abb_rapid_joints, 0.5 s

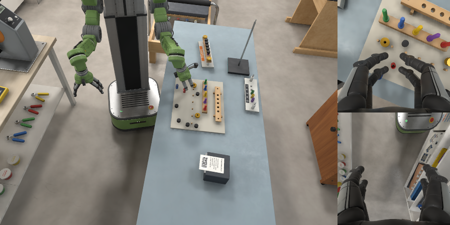R joints 11 -30 71 72 119 149 18, 422 -264 62, 0 0 -100, 0 100 0, 126, tips 18 -74 147, 18 74 147, -18 74 147, -18 -74 147. L joints 3 -21 73 58 104 141 -59, 467 303 77, -3 35 -94, 100 10 0, 24, tips 18 20 147, 18 -20 147, -18 -20 147, -18 20 147. Torso joints 689. Base. Camera 1382 -35 1143, -56 15 -82, 18 98 5
T_ROB_R: MoveAbsJ [11.0,-30.3,71.2,72.3,119.0,149.1,18.0], vmax, fine, tool0;
T_ROB_R: g_MoveTo 126.1;
T_ROB_R: Set_thumb [18.4,-73.9,146.7];
T_ROB_R: Set_index [18.4,73.7,146.7];
T_ROB_R: Set_middle [-18.4,73.7,146.7];
T_ROB_R: Set_ring [-18.4,-73.7,146.7];
T_ROB_L: MoveAbsJ [2.7,-21.0,73.2,57.7,103.8,141.0,-58.9], vmax, fine, tool0;
T_ROB_L: g_MoveTo 24.1;
T_ROB_L: Set_thumb [18.3,20.2,146.8];
T_ROB_L: Set_index [18.4,-19.9,146.6];
T_ROB_L: Set_middle [-18.4,-19.6,146.6];
T_ROB_L: Set_ring [-18.4,19.8,146.6];
Set_torso [689.5];
Set_base [0.0,0.0,0.0];

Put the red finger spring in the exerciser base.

T_ROB_R: Set_index [18.4,73.6,146.7];
T_ROB_R: Set_middle [-18.4,73.6,146.7];
T_ROB_R: Set_ring [-18.4,-73.6,146.7];
T_ROB_L: MoveAbsJ [2.7,-19.8,67.5,59.6,107.2,136.7,-54.3], vmax, fine, tool0;
T_ROB_L: g_MoveTo 23.9;
T_ROB_L: Set_index [18.4,-19.7,146.8];
T_ROB_L: Set_middle [-18.4,-19.7,146.6];
T_ROB_L: Set_ring [-18.4,20.1,146.7];
